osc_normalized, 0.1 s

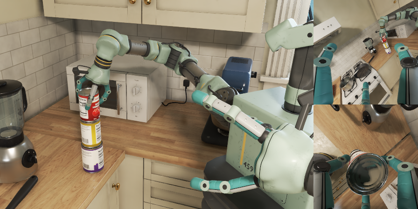R 358 -631 297, 30 -20 -93, -39 -92 7, 77, tips 0 -50 146, 39 23 146, -39 23 146. L 348 108 523, 29 -95 -7, -96 -29 -1, 142, tips 0 82 147, 71 -41 147, -71 -41 147. Camera 630 449 761, -42 -81 -40, -89 45 2

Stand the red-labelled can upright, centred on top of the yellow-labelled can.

[-0.003, -0.005, 0.051, 0.000, 0.000, 0.000, -0.60, 0.000, -0.044, 0.000, 0.048, 0.021, 0.000, -0.041, 0.027, 0.000, 0.000, 0.000, 0.000, 0.000, 0.000, 0.000, -1.00, 0.000, 0.000, 0.000, 0.000, 0.000, 0.000, 0.000, 0.000, 0.000]
